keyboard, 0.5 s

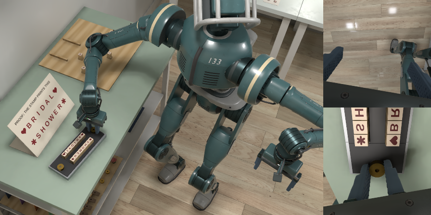R -215 1416 967, -1 100 0, -95 -1 32, 24. L 417 1154 625, 0 100 0, -78 0 63, 110. Base. Camera 1456, 4 79 61, 100 -5 0

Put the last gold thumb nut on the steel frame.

R> w1 e44 z9
